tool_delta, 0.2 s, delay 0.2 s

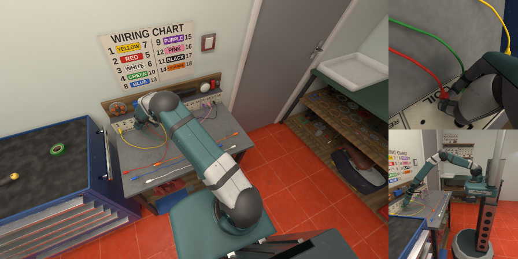R -313 774 640, 12 63 77, -77 55 -33, 0, tips 20 39 123, 16 59 125, 7 45 63. Base. Camera 828, 0 80 60, 100 0 0

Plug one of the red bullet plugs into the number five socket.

R500499492500499500503t500496500i500503500m500500500 B501500499
